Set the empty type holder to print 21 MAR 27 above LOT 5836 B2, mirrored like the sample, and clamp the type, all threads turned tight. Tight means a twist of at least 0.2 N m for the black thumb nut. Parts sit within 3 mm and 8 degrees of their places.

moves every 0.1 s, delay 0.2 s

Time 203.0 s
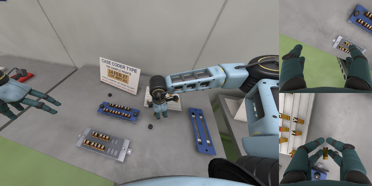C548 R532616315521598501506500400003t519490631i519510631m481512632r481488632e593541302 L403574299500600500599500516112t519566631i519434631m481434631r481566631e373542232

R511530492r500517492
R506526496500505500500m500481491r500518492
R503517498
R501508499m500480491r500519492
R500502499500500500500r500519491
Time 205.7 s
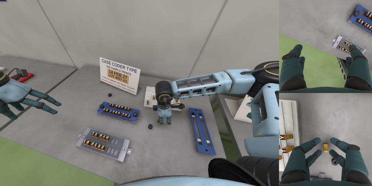C548 R536620312521598498491500400023t519480631i519520631m481519631r481482631e596543300 L403575299500600500599500516112t519566631i519434631m481434631r481566631e373542232

R500498499500500504500t500497500i500503500m500503500r500497500
R499496499501500508500
R499494500501500514500
R499492499502499519500
R499491499502499522500
R499491499502499523500
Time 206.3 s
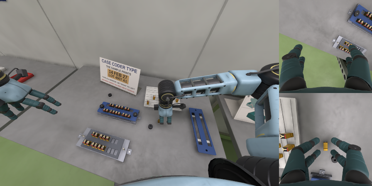C548 R535619312510599499491500400028t519478631i519522631m481522631r481478631e603544295 L403575299500600500599500516112t519566631i519434631m481434631r481566631e373542232

R500491499501500523500
R499492500501500523500
R499492499502500523500
R500493499502500524500
R500494499502500524500
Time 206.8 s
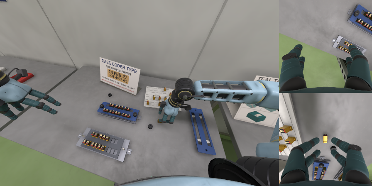C548 R534616312481598501492500400029t519477631i519522631m481522631r481478631e614548283 L403575299500600500599500516112t519566631i519434631m481434631r481566631e373542232

R500496499502500524500
R500497500502500523500
R500500500502500523500
R501503500501500521500
R501507499501500519500
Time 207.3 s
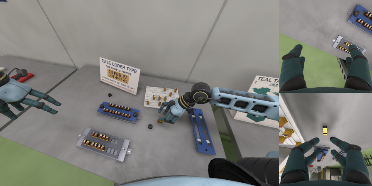C548 R533613312449586504492500400029t519477631i519523631m481522631r481478631e622552266 L403575299500600500599500516112t519566631i519434631m481434631r481566631e373542232

R501511499501500515500
R501514500501500510500
R500511499501500506500
R500506499
hold
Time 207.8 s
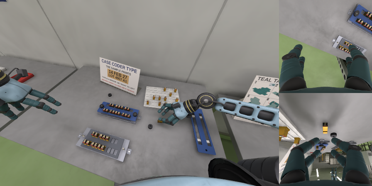C548 R532617313428569505492500400029t519477631i519523631m481522631r481478631e624554259 L403575299500600500599500516112t519566631i519434631m481434631r481566631e373542233

hold
hold
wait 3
R499500499
hold
hold
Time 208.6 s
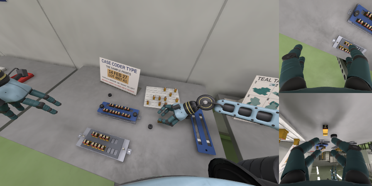C548 R532618313427568506492500400029t519477631i519523631m481522631r481478631e624554259 L403575299500600500599500516112t519566631i519434631m481434631r481566631e373542232

hold
R501508499
R501516499500499499500
R501521499
R501520499
R500516499
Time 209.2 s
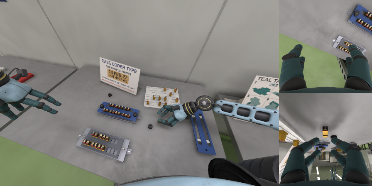C548 R532621313427568505493500400029t519477631i519523631m481522631r481478631e624555262 L403575299500600500599500516112t519566631i519434631m481434631r481566631e373542233

R501511499
hold
R500502499
hold
hold
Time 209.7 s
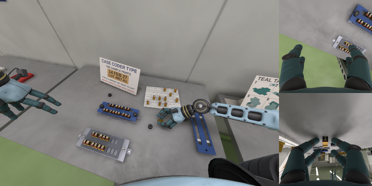C548 R532627313427568505493500400029t519477631i519523631m481522631r481478631e623555263 L403575299500600500599500516112t519566631i519434631m481434631r481566631e373542232

Rt500505500i500495500m500495500r500505500
hold
Rt500505500i500495500m500495500r500505500
Rt500506500i500495500m500495500r500505500
Rt500506500i500495500m500495500r500505500
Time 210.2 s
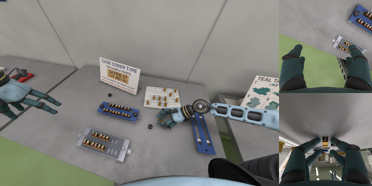C548 R532627313427569505493500400021t519482631i519519631m481518631r481482631e623555264 L403575299500600500599500516112t519566631i519434631m481434631r481566631e373542232

Rt500506500i500495500m500495500r500505500
Rt500505500i500495500m500495500r500505500
Rt500501500i500499500m500499500r500501500
Rt500509496i500486494m500488495r500512495
Rt500516491i500475487m500478488r500522488
